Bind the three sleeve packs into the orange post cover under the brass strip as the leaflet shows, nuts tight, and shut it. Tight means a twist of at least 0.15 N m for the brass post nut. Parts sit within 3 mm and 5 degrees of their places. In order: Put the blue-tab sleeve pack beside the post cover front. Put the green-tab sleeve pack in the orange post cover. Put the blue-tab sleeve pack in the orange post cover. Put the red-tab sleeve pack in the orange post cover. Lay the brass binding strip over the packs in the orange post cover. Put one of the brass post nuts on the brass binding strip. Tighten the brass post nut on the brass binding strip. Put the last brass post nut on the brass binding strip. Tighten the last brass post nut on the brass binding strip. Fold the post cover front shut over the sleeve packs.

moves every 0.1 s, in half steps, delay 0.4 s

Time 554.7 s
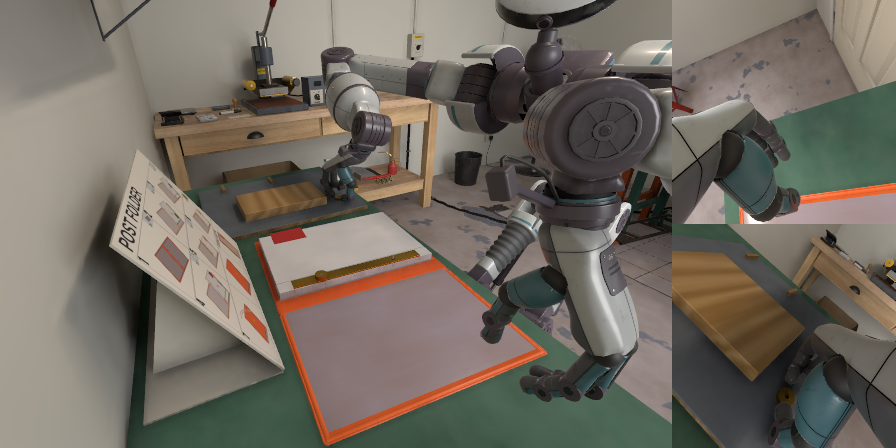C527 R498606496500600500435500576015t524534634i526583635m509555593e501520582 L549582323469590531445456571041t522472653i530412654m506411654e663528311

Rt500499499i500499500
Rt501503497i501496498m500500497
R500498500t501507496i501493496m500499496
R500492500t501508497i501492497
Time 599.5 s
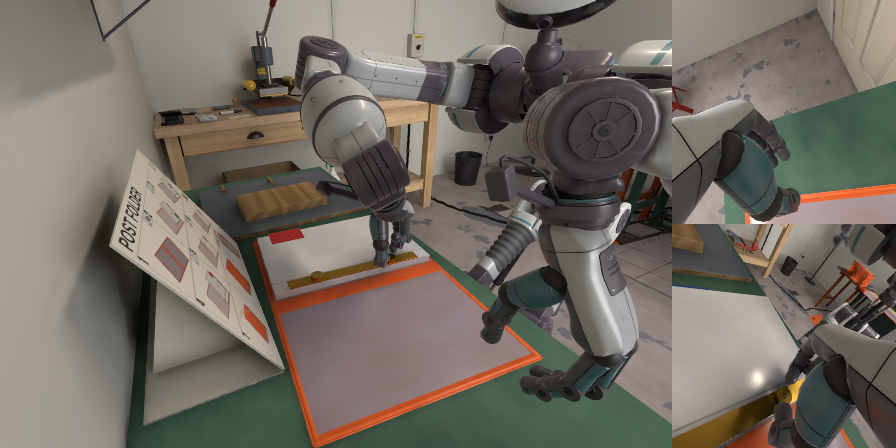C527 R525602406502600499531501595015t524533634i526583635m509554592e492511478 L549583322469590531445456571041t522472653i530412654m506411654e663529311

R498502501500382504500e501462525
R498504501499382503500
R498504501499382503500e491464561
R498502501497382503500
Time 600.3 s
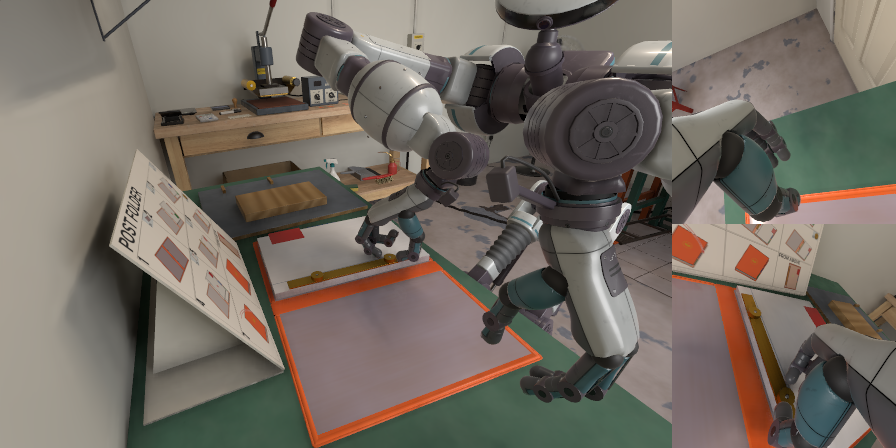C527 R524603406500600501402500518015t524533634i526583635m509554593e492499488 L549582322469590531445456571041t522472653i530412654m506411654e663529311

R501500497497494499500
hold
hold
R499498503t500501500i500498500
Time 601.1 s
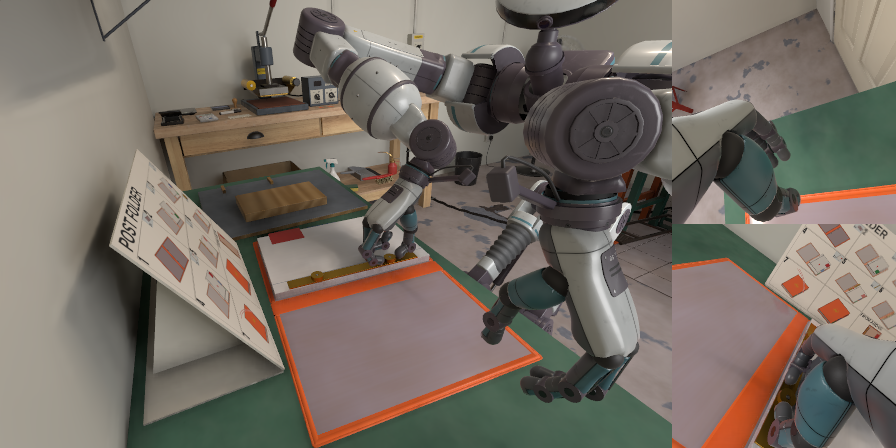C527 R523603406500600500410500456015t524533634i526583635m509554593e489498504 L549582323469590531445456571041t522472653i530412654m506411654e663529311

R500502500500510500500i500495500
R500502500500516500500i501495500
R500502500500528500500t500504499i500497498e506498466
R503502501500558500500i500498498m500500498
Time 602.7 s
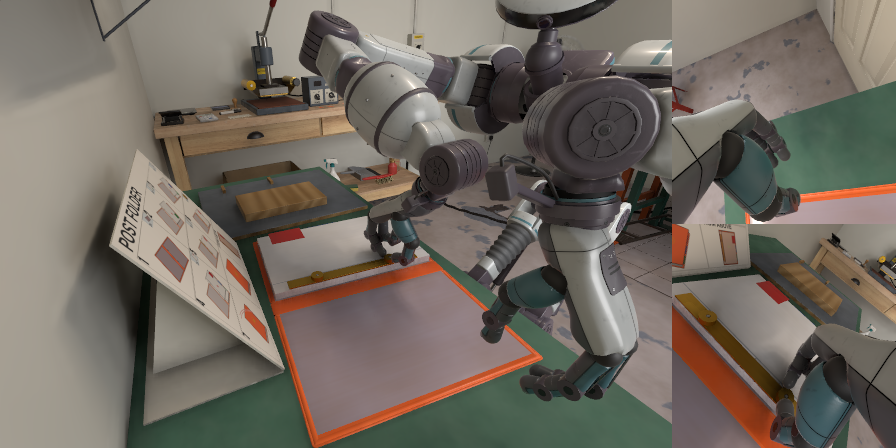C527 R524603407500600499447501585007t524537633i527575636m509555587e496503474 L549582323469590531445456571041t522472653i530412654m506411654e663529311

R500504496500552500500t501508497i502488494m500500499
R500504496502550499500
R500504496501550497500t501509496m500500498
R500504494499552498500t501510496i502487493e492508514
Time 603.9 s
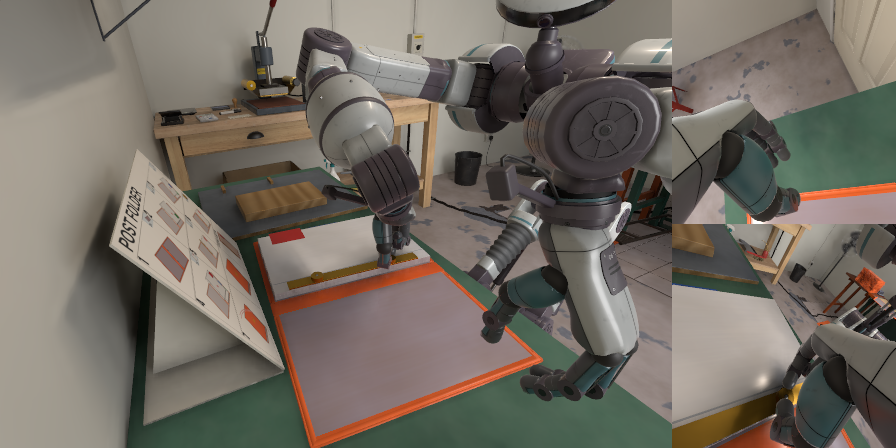C527 R525603405500600500553500585007t524537633i527575636m509555584e491510480 L549582323469590531445456571041t522472653i530412654m506411654e663528311

R494504496500552500500
R495504498500552500500t503515494i504482490m500501499
R495504498497552499500t502516493m500501499
R493504498497552499500i504481489
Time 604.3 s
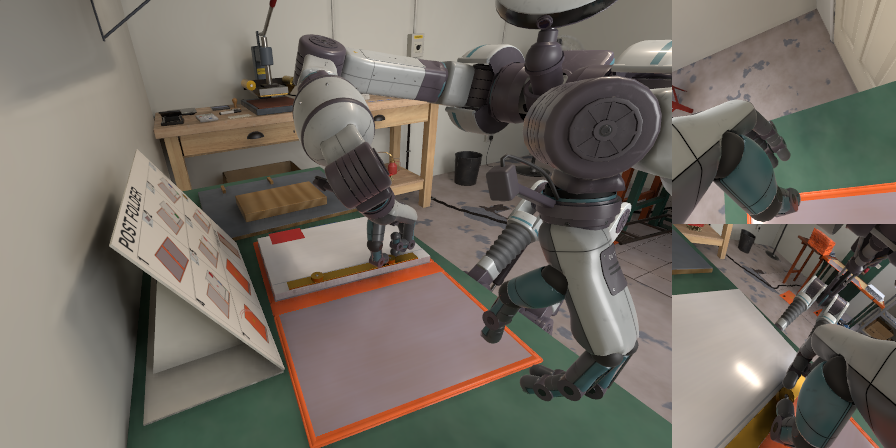C527 R525603405500600500579500561007t523537633i526575636m509555583e488513488 L549582323469590531445456571041t522472653i530412654m506411654e663529311

R492504501499552498500t502517493m500500499e492494552
R492504501499552498500
R494504500497552499500t504518492i504480488m500500499
R494504500497552499500
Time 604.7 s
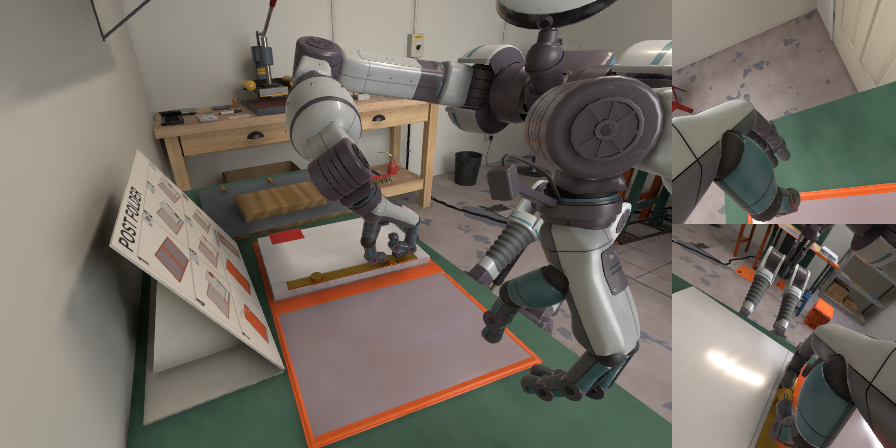C527 R525603404500600500596500527007t524537633i531574636m509556582e486513497 L549582322469590531445456571041t522472653i530412654m506411654e663529311

R494504502497548499500t505519491i504479487m500500499
R494504502499538498500
R494502502498526501500t505520491i503478486m500500499
R494502500498520501500
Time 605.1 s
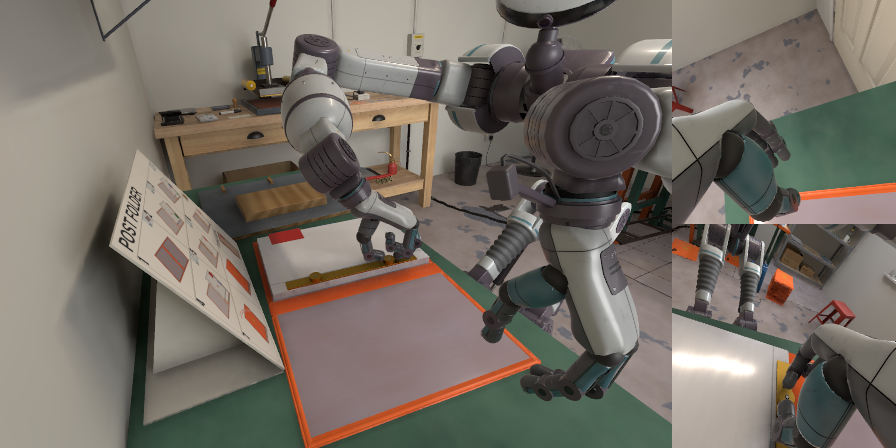C527 R524603404500600500600500491007t522537633i529575636m509556581e485511507 L549582323469590531445456571041t522472653i530412654m506411654e663528311

R496502500499518498500
R500500500500494500500
hold
hold
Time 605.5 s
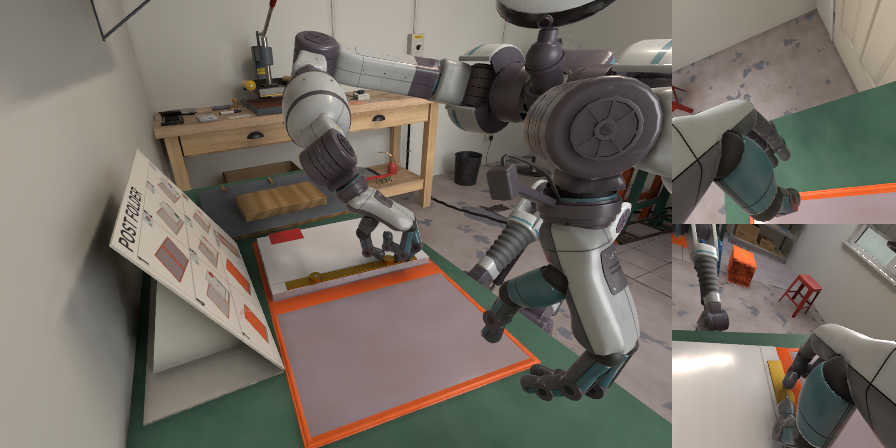C527 R524603404499600500594501467007t522537633i526575636m509556580e485509513 L549582323469590531445456571041t522472653i530412654m506411654e663528311

hold
hold
Rt503512495i503487493
Rt500501500i500499500
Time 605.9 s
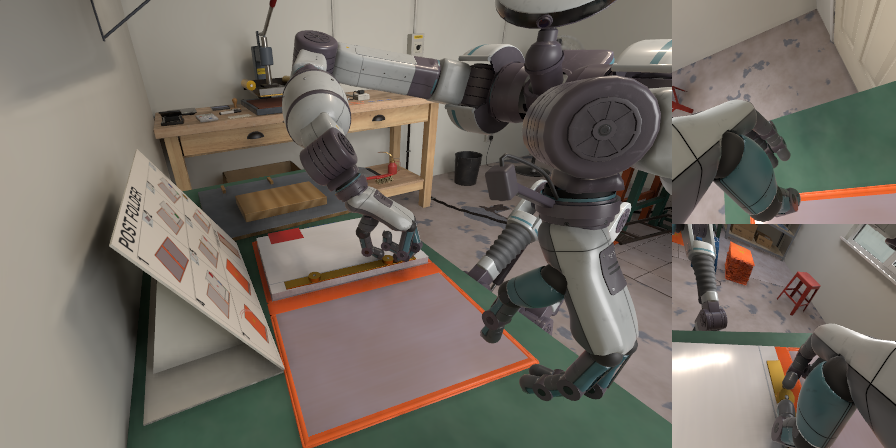C527 R524603405499600501595501469007t523537633i526574636m509556579e485509512 L549582323469590531445456571041t522472653i530412654m506411654e663528311

Rt500499500i500501500
R500502500
Rt500498500i500502500
Rt500498500
Rt500495500i499505500
Rt501493500i499509499m500499506
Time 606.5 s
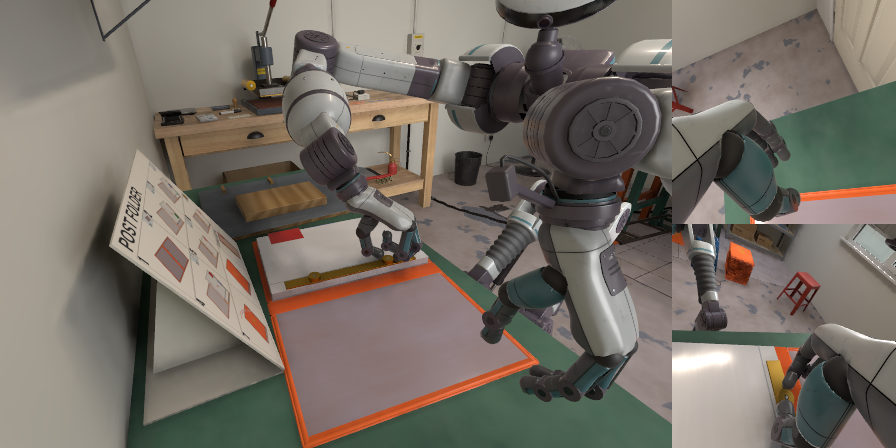C527 R524603404499600500595501468008t523537633i527575636m509556579e485509512 L549582323469590531445456571041t522472653i530412654m506411654e663528311

Ri499509499m500500507
Rt501498500m500500507
Rt501501500m500500507
Rm500499506
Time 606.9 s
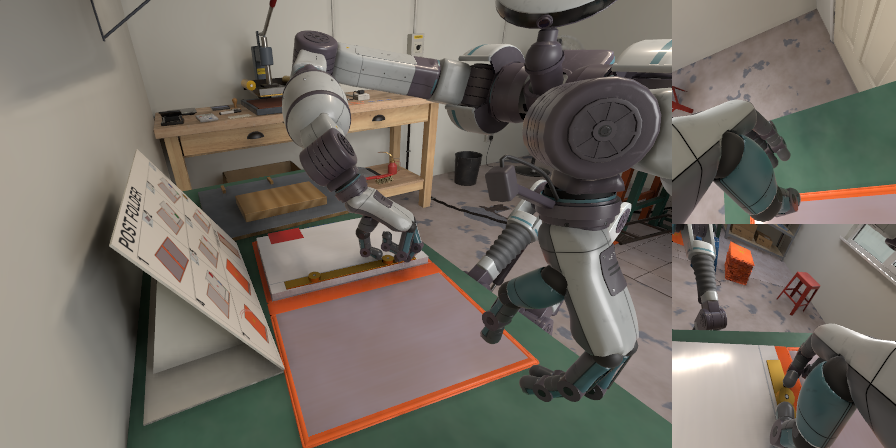C527 R524603404499600500595501468016t523531633i526580636m509555581e485509512 L549582323469590531445456571041t522472653i530412654m506411654e663528311

hold
Rt500501500m500500502
R500488500500492500500
R499462503500474500500
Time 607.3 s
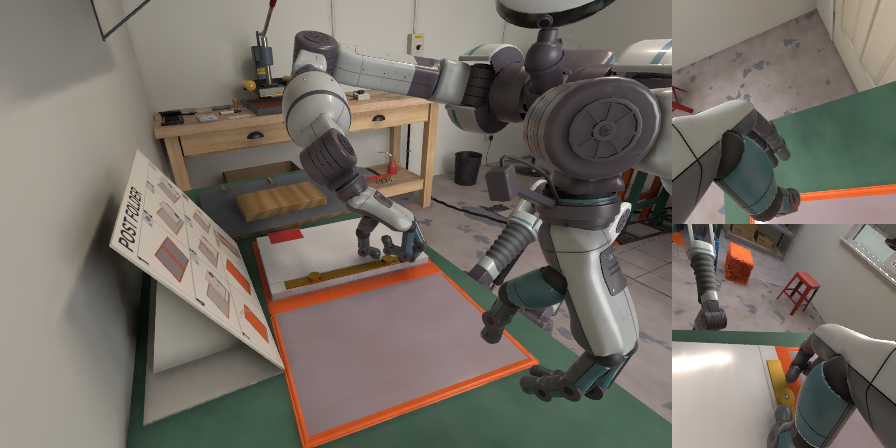C527 R524603404499600500595501468020t524530633i525586636m509554591e485509512 L549582323469590531445456571041t522472653i530412654m506411654e663528311

R492452507500456500500
R484468519500440500500
R475488531503430501500 L490504502
R468498535503426501500e503504463 L469514507500502500500
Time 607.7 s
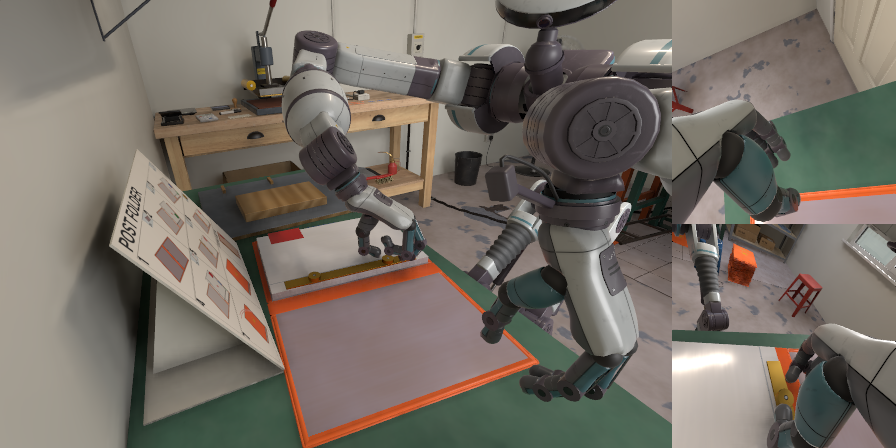C527 R524600405500600500597500476019t524531633i525586636m509554592e485509511 L549582323469590531445456571041t522472653i530412654m506411654e663528311

R468498535503426501500e505498466 L449520512
R468500535503426501500e505496468 L441524513499502503500
R469500537503426501500e505496473 L443522513499502503500
R470498535503426503500e505492479 L448518511499502503500
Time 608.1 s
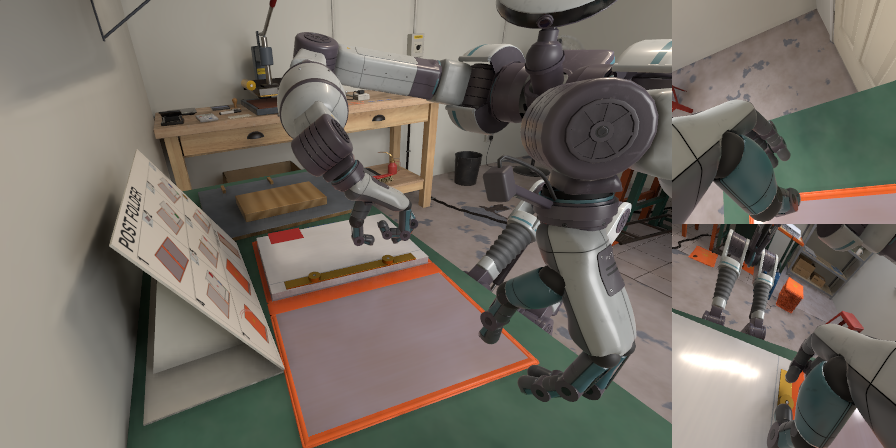C527 R519595410500600499597500523019t524531633i525586636m509554592e486510506 L546583323469590531446456572041t522472653i530412654m506411654e661528311

R471498536503426503500e505492483 L463512509499502503500
R469500537503426503500e504490492 L482508504
R469498537501426504500e504486499
R471498536501424504500e508466504
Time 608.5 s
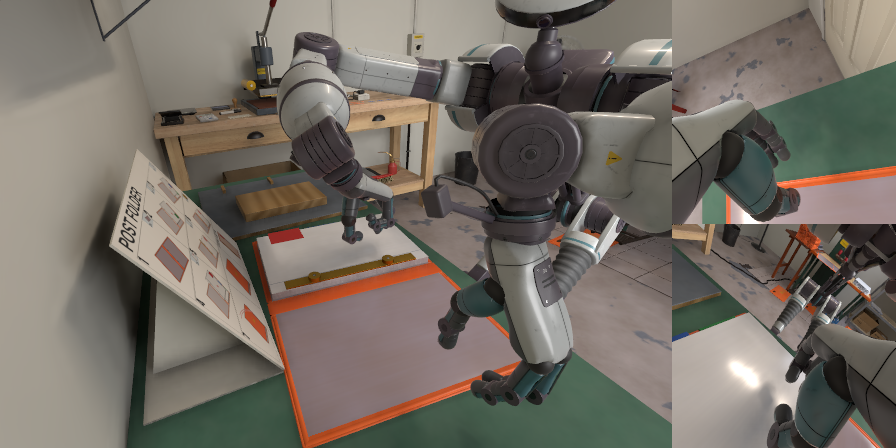C527 R513595418501600499572500569019t524531633i525586636m509554592e486510501 L534588326469590531447456573041t522472653i530412654m506411654e649529311

R473498536501426502500e513448506
R472496534501430502500e510456515
R477506530501442504500e504482516
R484526519501462504500e497504510
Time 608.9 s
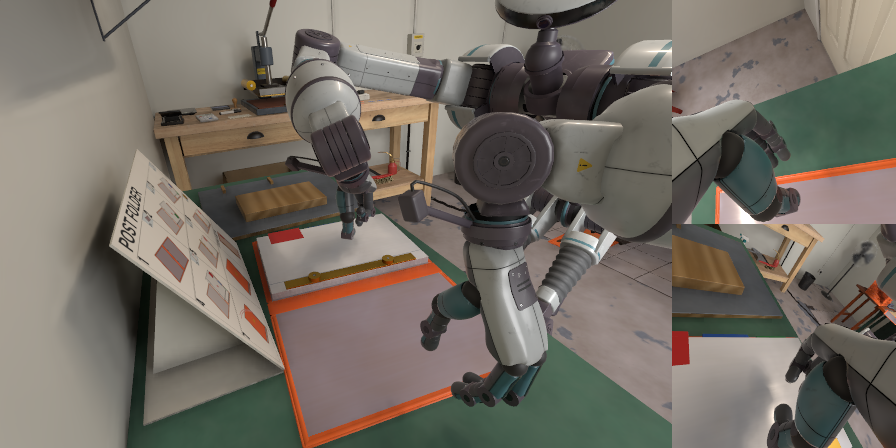C527 R507595426501600499527501596019t524531633i525586636m509554592e487507501 L532589326468590531448456573041t522472653i530412654m506411654e647530311

R492540507501482502500e496514500 L498500501
R497544503
R500536500
R500526500
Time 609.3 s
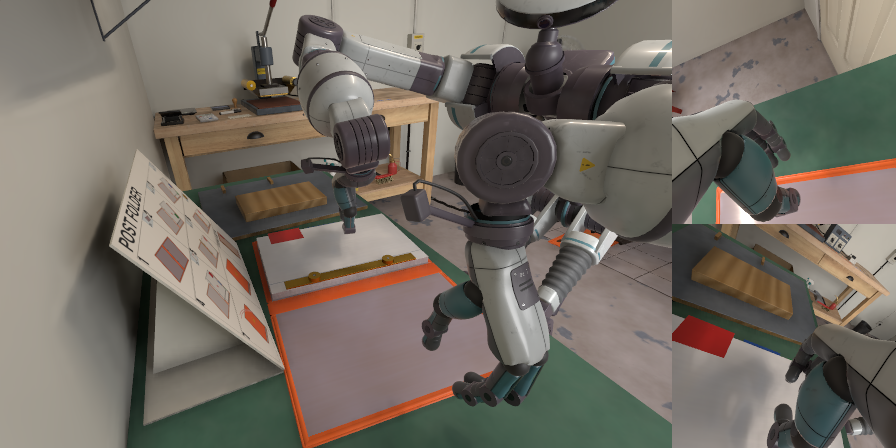C527 R502596431500600500486500599019t524531633i525586636m509554592e488502505 L532589327468589531448456573041t522472653i530412654m506411654e647530311

R500518500
R500510500
Ri500500501
hold
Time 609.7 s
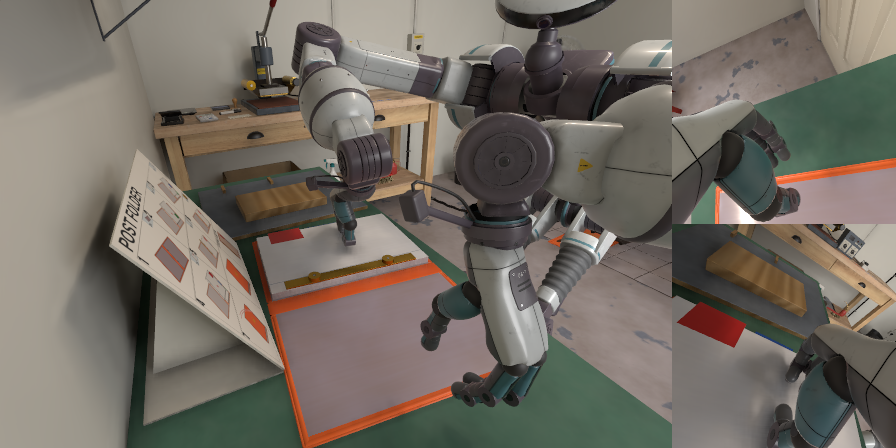C527 R502604432500600500484500599019t524531633i525586635m509554592e487506503 L532589326468590531448456573041t522472653i530412654m506411654e647530311

Ri499500502
hold
L500502500
L496516501
Ri499501502 L495534504500502500500
L494542507
L493538505500502500500
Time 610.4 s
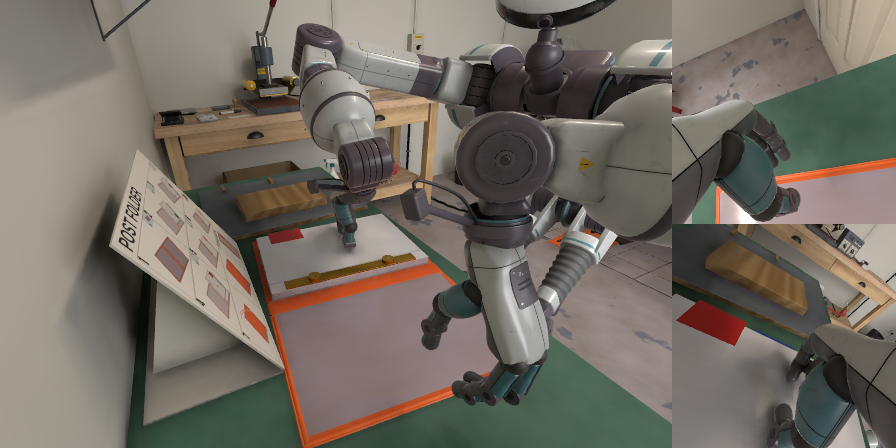C527 R501604432499600500484500599019t524531633i525585634m509554592e487506503 L532589327468590531448456573041t522472653i530412654m506411654e647530311

Ri499501503 L497534503
L499530503
L498520501
hold
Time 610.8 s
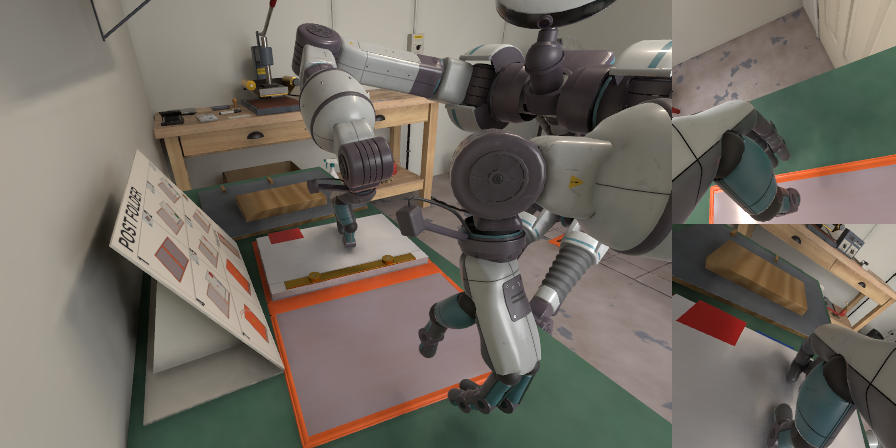C527 R502604432499600500484500599019t524531633i525585634m509554592e487506503 L531595328469590532449456574041t522472653i530412654m506411654e646533311

hold
hold
Ri499502502 L500502500
L499506498e500494500
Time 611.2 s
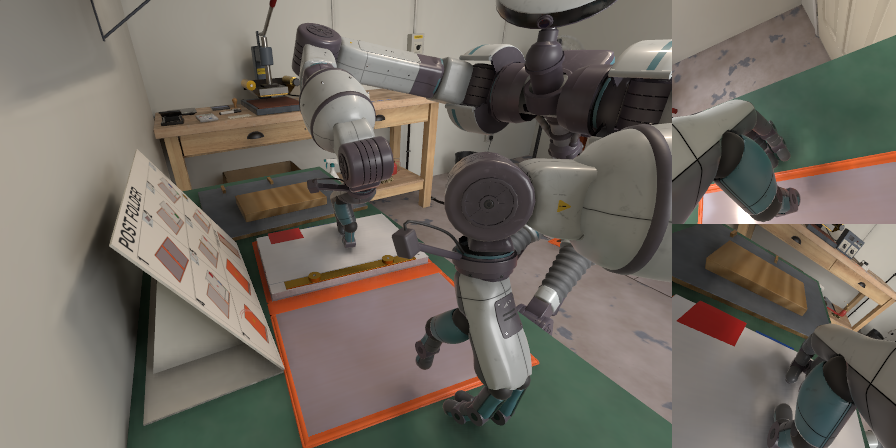C527 R501604432499600500484500599019t524531633i525585635m509554592e487506503 L531600328469590532449456574041t522472653i530412654m506411654e646535311

L499508498
L499508498
L498508501
L498510501
L498510501
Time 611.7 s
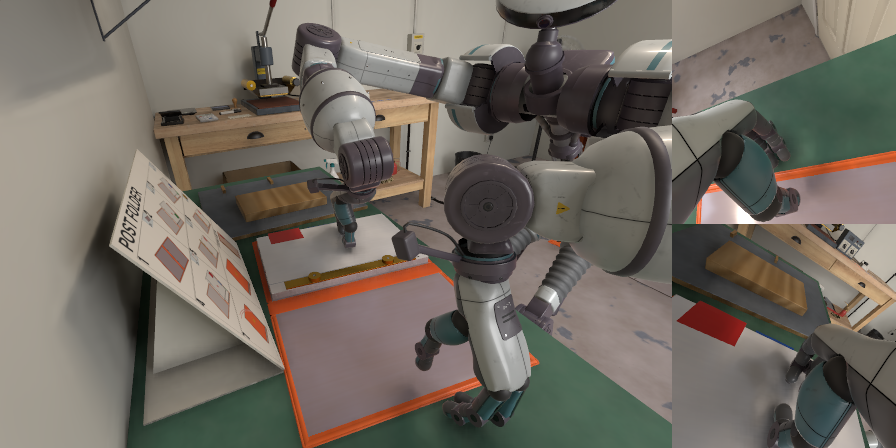C527 R501604432499600500484500599019t524531633i525585635m509554592e487506503 L531601328469590532449456574041t522472653i530412654m506411654e646534311

R499502498500500500500 L498500501
L498500501m499499501
Ri499502502
hold
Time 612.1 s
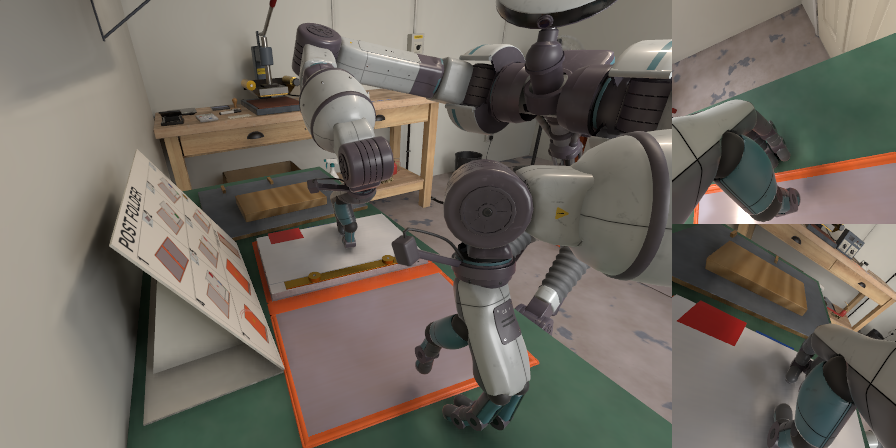C527 R501604432499600500484500599019t524531633i525586635m509554592e487506503 L531602328469590531449456574040t522472653i530412654m506412654e646535311

hold
R498504501 Lm500499500
L499500503
R498506501 L498500505
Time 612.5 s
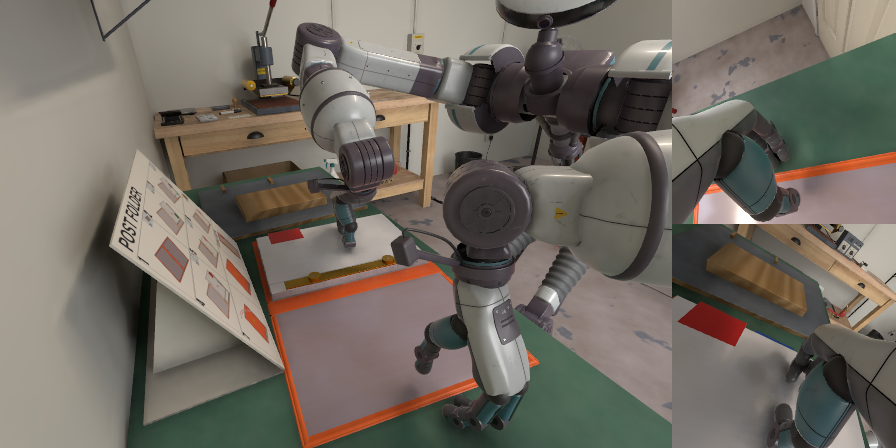C527 R501604431499600501484499599019t524531633i525586636m509554592e487506502 L531602328469590532449456574040t522472653i530412654m505412654e646535311

R498508501i500501500 L496498508m500499500
R498510501 L496500508
R500510500 L496500508
L498502505
L497500503
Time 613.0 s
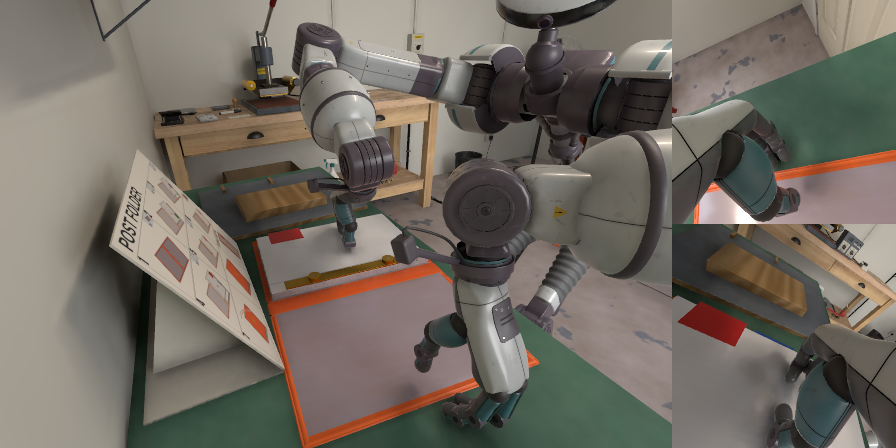C527 R501604432499600501484499599019t524531633i525586636m509554592e487506502 L531602329469590532449456574040t522472653i530412654m506412654e645535311

L498502505m500501500
L498500505m500502500
L499496503501500502500
L500490500506502504500
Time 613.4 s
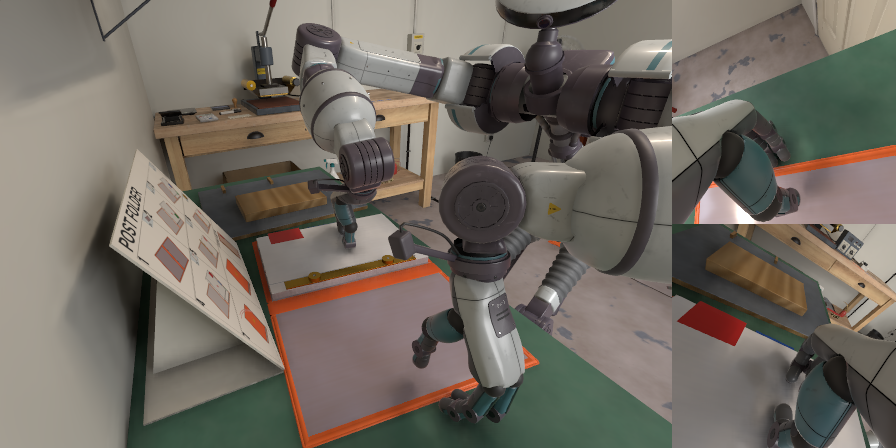C527 R501604432499600501484499599019t524531633i525586635m509554592e487506502 L530601330469590532449456574041t522472653i530412654m506410654e645535311

L501484497512502508500m500505499
Ri499501502 L502480495517502511500m500506499
L504478494518502515500
L505478496519502516500m500507498
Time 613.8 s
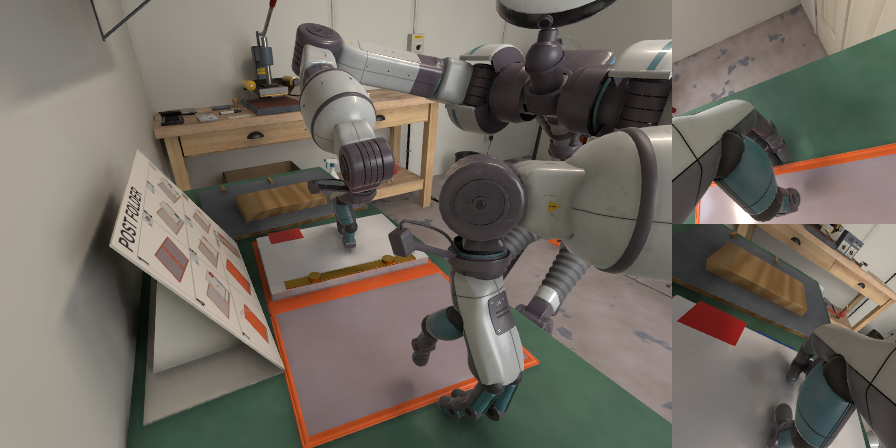C527 R501604432499600501484499599019t524531633i525586635m509554592e487506502 L530600331468589533450455574042t522472653i530412654m506408655e646535311

L506474498520504518500
L502468499520510518500m500508498
Ri499501502 L501464502519514516500e534496500
R498508501 L500462504520518514500
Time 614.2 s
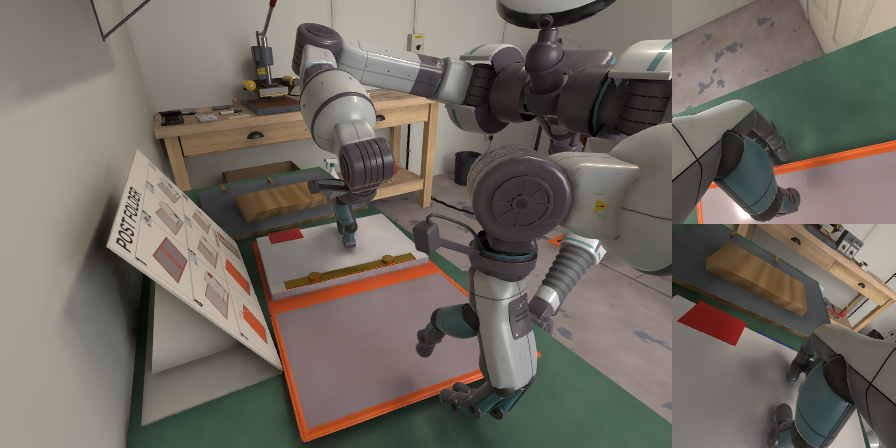C527 R501604432499600501484499599019t524531633i525586635m509554592e487506502 L531596330460581543456442569042t522472653i530412654m506409655e654536310

L496456508522520513500m500506498
L493456511521522511500
L490456514519524506500
Ri499501502 L490464514514522503500m500502500
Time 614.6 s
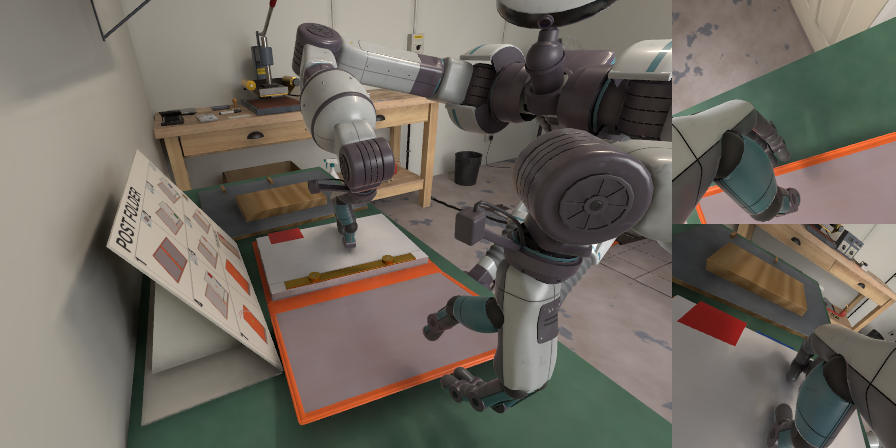C527 R501604432499600501484499599019t524531633i525586635m509554592e487506502 L532587330457570557470429564040t522472653i530412654m506412654e662536310

L493482509509512501500m500501501
Lm500499502
Lm500498502
Lm500497502
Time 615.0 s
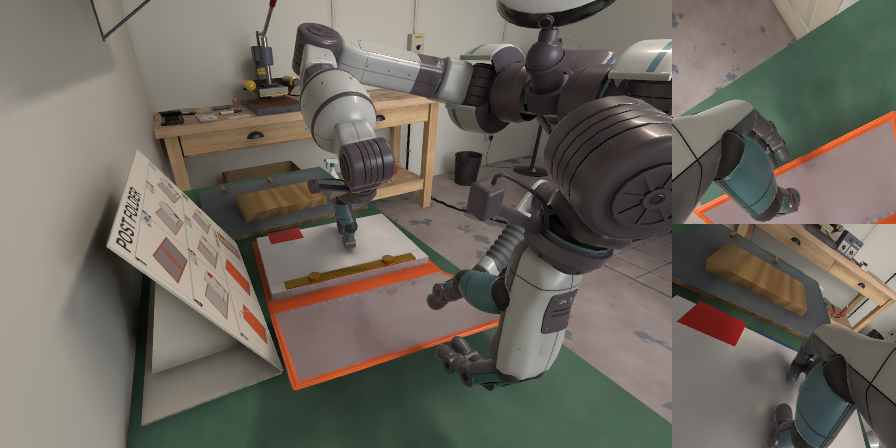C527 R501604432499600501484499599019t524531633i525586635m509554592e487506502 L531578332464560572483420558038t522472653i530412654m506416652e661535310

hold
Lt498514500i500485500
hold
Li500488500
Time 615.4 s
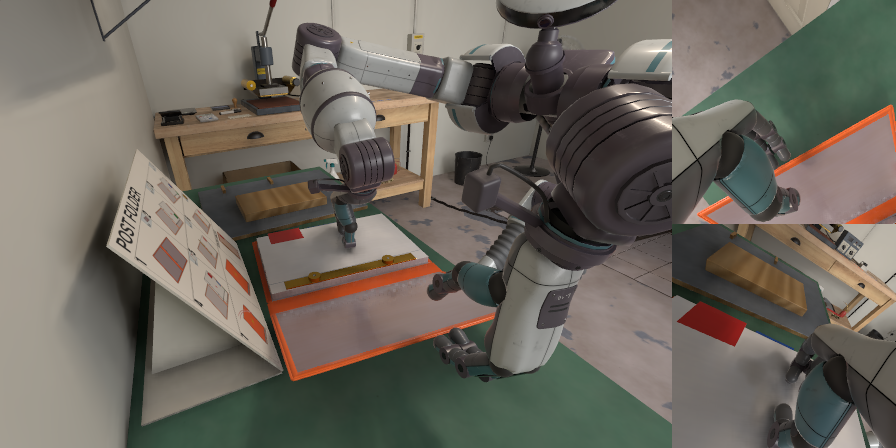C527 R501604432499600501484499599019t524531633i525586635m509554592e487506502 L531577332465559573484419557039t522472653i530412654m506414654e660535310

hold
hold
hold
hold
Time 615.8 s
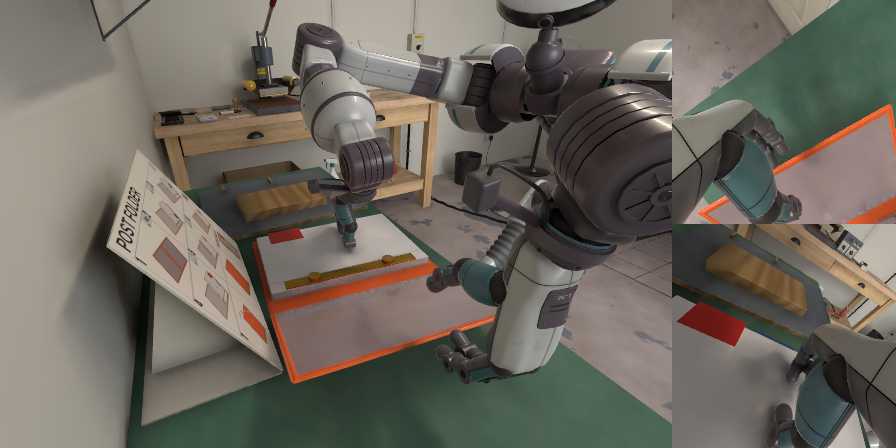C527 R501604432499600501484499599019t524531633i525586635m509554592e487506502 L531577332465559573484419557059t520485653i530398655m506413654e660535310

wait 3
L490480514508508497500
L482454526514518493500e458482501
Ri499501502 L475440537517520487500
L473440542516518486500
L472442546515514484500
L472446551513512482500
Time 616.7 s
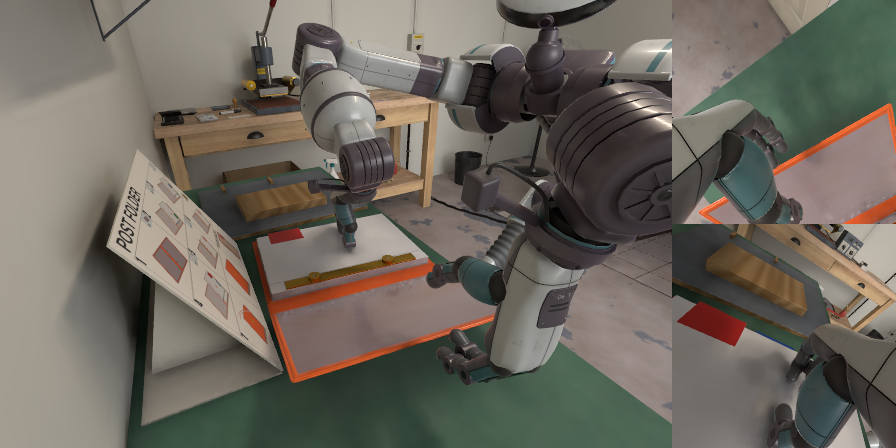C527 R501604432498600501484499599019t524531633i525586635m509554592e487506502 L530573334469557576485418555061t520486653i530397655m506413654e656534310

L471450553510510481500
L471456553508508482500
L475468548506508483500e435474515
L480478537506508481500
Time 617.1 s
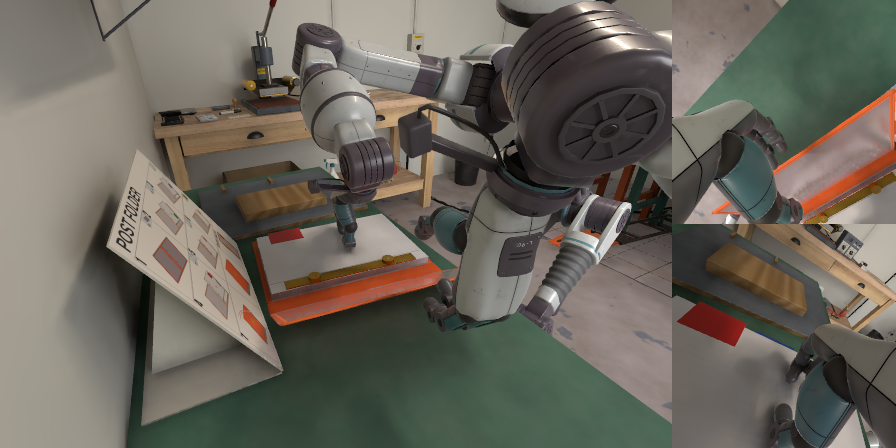C527 R501604432499600501484499599019t524531633i525586635m509554592e487506502 L526560342484551585482414548060t520486653i530397655m506415654e642529312

L484482525506506483500
L487484516505506485500e462478514
Ri499502502 L492490507e482478509
hold
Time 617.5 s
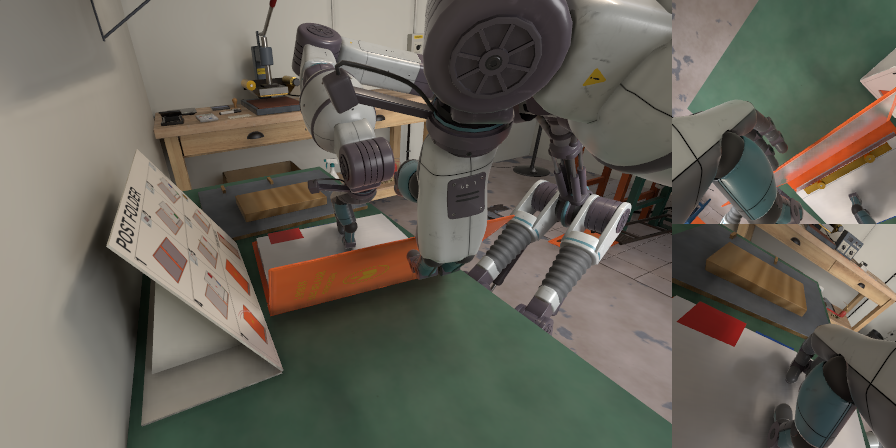C527 R501604432499600501484499599019t524531633i525585635m509554592e487506502 L522551352495548588474415545059t520486653i530397655m506416654e628524315

hold
hold
Ri499502502
hold
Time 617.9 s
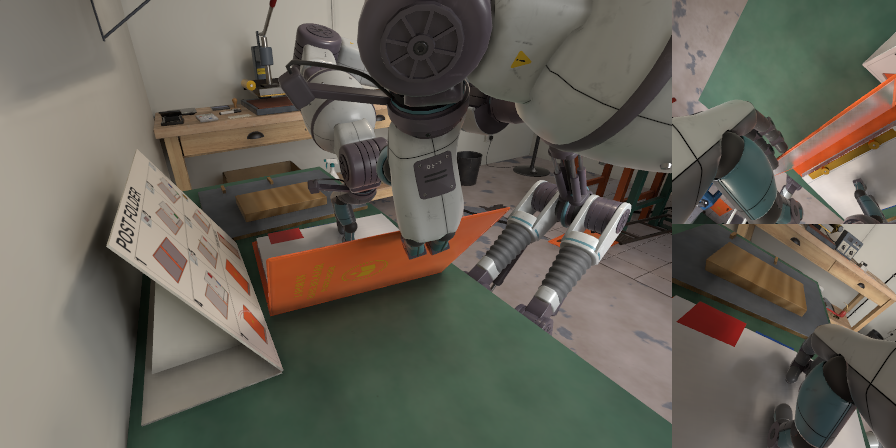C527 R501604432499600501484499599019t524531633i525585635m509554592e487506502 L520548355502546589468416544061t520486653i530396655m506413655e623521317

L497502499
hold
Ri499502502
L497502499
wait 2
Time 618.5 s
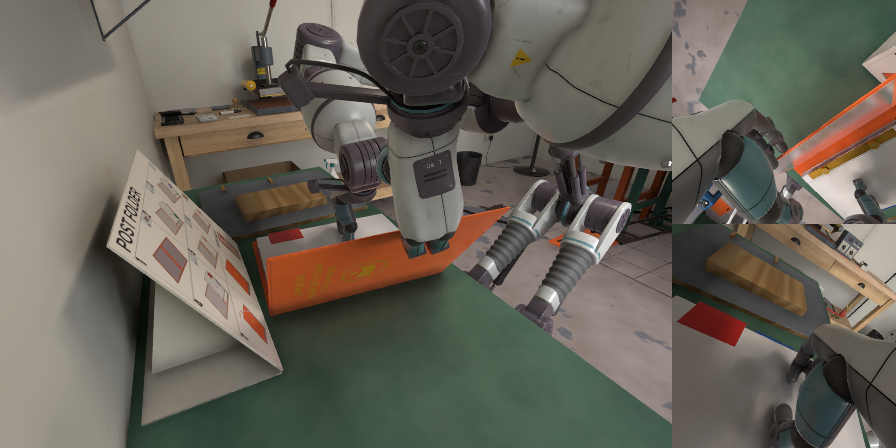C527 R501604432499600501484499599019t524531633i525586635m509554592e487506502 L520548355502546589469416544061t520486653i530396655m506413655e623521317

Lm499510501
Ri499503502 Lm500518493
Lm501518493
Lm501517491
Lm501516490
Lm501515489
Lm501514489
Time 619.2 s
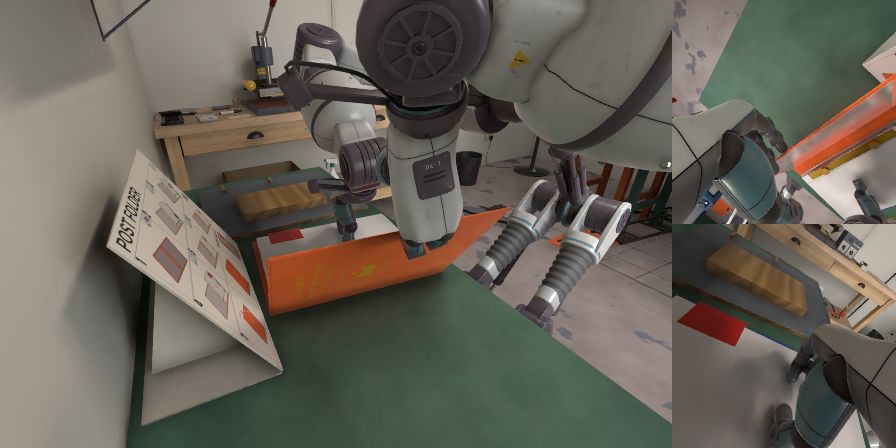C527 R501604432499600501484499599019t524531633i525586635m509554592e487506502 L520548355502546589469416544053t520486653i530396655m506430650e623521317

Lm500513488
Lm500512487
Lm500511487
Lm500510486
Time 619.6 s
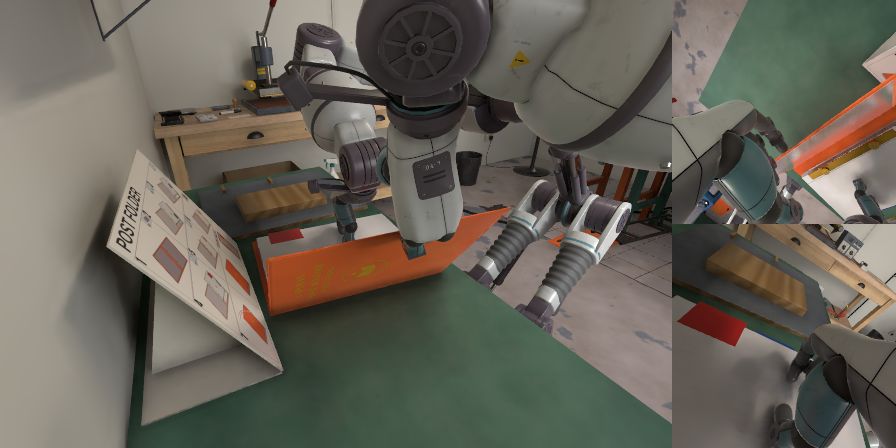C527 R501604432499600501484499599019t524531633i525586635m509554592e487506502 L520548355502546589469416544043t520486653i530396655m507449637e623521317

Lm500507488
R500504500 L499500503m500503491
R499480503499498498500 L498498511494504507500m500500493
R496454508499494498500 L498494522489506510500m500499494
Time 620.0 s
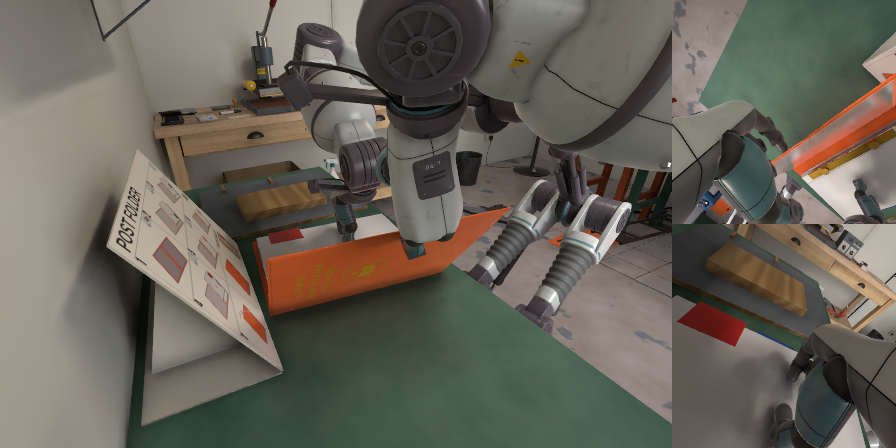C527 R501604432499600501484499599019t524531633i525586635m509554592e487506502 L520548355502546589469416544036t520486653i530396655m507464620e623521317

R491438533497488499500i500499499 L500490530486508514500m500499494
R485442563498482501500i501498498e505460581 L504488533485508516500m500499494
R476454586500480500500 L502488533483510517500m500499494
R472462591502478499500i500499499 L501490532484510514500m500498495
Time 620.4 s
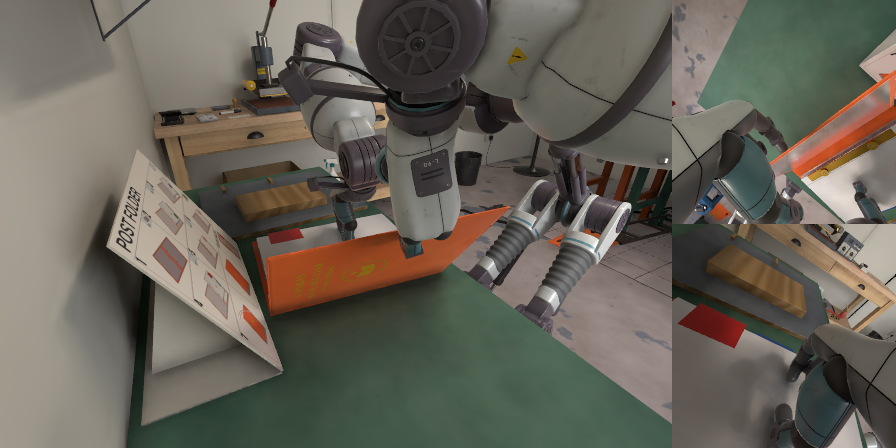C527 R501600432499600501482499598020t524531633i525588637m509554592e487503504 L520548357502549587473416548035t520486653i530396655m507466609e624520317

R471468594502478499500i500499500 L500492530484508514500m500498495
R472468596501478502500e517488620 L500492530485508516500m500498495
R474466597501478502500e524490621 L501490532485508516500m500498495
R474464597501478502500e529502624 L500490534483508513500m500498495
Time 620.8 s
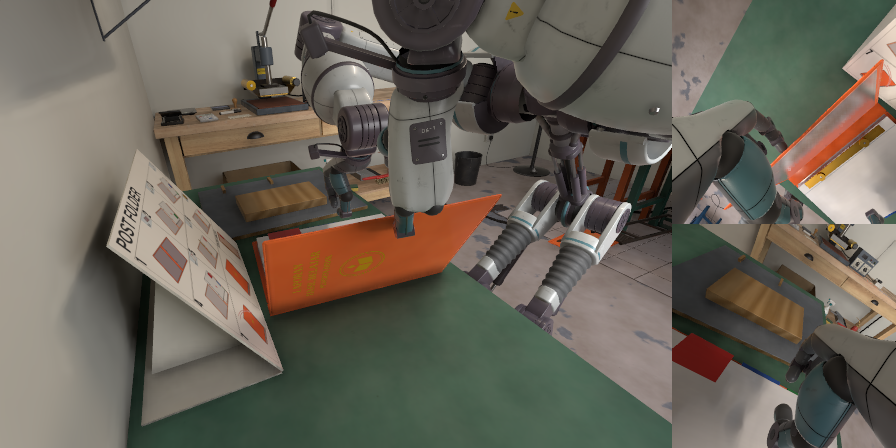C527 R497589448500600500468500595019t524531633i525586635m509554592e488497524 L520546363502559581486420559036t520486653i530396655m507465601e626518317

R472468596502478499500e534510626 L497494537481508507500m500497495
R470470597502478499500e539522628 L492494541480508503500m500497495
R470472597501478502500e541554634 L488494543479506501500m500497496
R472476598501478502500e547570632 L489494545477506500500m500497496
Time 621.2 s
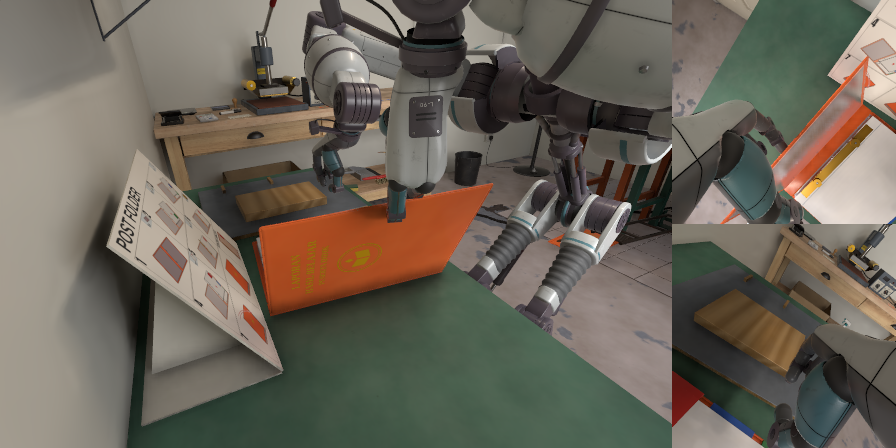C527 R491582468499600499453500588019t524531633i525586635m509554592e493497551 L520545369500568573498427568037t520486653i530396655m507462595e627515317

R471480600501478502500e556582629 L489496545477506500500m500497496
R471480600501478502500 L489494545477506500500m500497496
R472486602503480501500 L490498542477506500500m500497496e462464525
R471488600501478502500e580590607 L493500543477506502500m500496496
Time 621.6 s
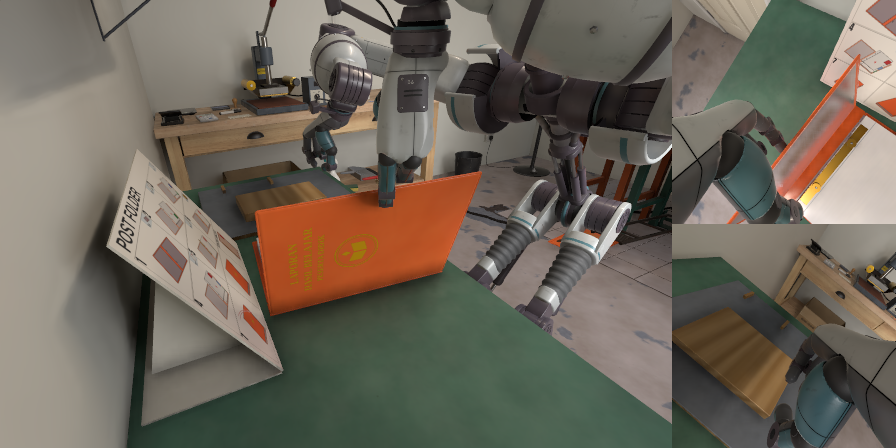C527 R485576488500600500439500579019t524531633i525586635m509554592e502506579 L518544377502579562503438579039t520486653i530396655m507458588e621510320

R472492602501478502500e588594600 L491502544477508502500m500496496
R471494605501480502500 L491502544477508502500m500497497e463456533
R470492603501478502500e600564580 L488502543477506502500e468440540
R472490602501478502500e604548573 L490502542477504502500e466444540
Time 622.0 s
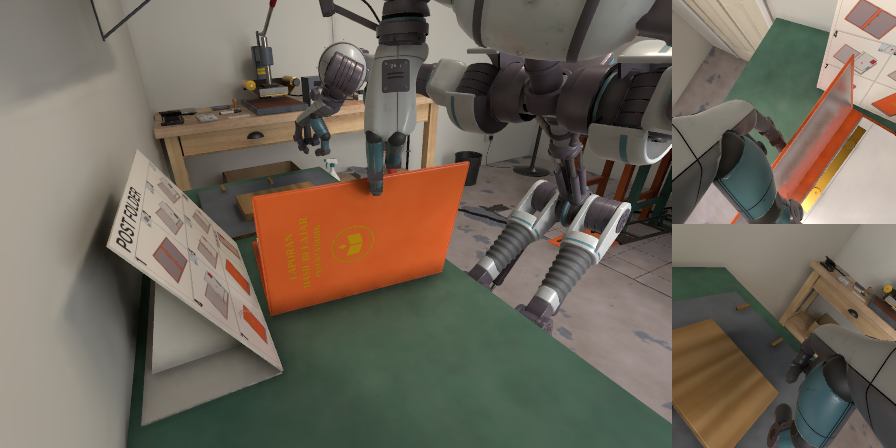C527 R479573509500600500427500568019t524531633i525586635m509554592e517523603 L516544386503588547507452588041t520486653i530396655m507453583e613503325

R471490607501478502500 L491504544477504502500e463460537
R472490602501478502500 L491504546478504504500
R477492581501482502500 L490504547476504505500
R482494560501486502500 L486508543475504503500
